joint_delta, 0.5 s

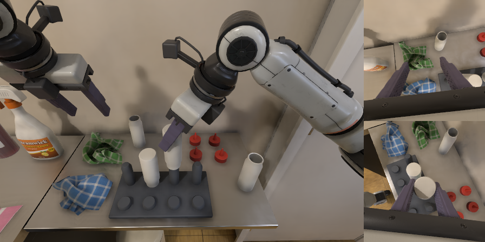R joints 78 19 -56 106 77 -96 -161, 455 26 1098, 22 41 -89, 86 -50 -1, 45. L joints 91 51 -62 112 77 -102 -124, 513 238 1141, 47 0 -88, 0 -100 -1, 76. Torso joints 394. Base. Head 0 37. Camera 157 0 1377, 80 0 -60, 0 -100 0

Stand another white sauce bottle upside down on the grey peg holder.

R485507490514484513501495 B500500500
